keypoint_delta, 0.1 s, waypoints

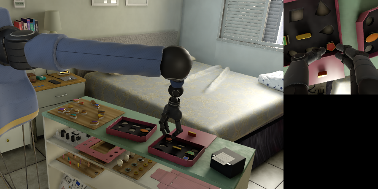R 189 728 1381, -2 99 12, -67 -11 74, 31, tips 0 -27 177, 15 26 178, -15 26 178. Base. Camera 798, 2 35 94, 100 -5 0

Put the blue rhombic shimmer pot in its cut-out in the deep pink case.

R500497501502501495496500502t500500500i500500500m500500500 B500500500
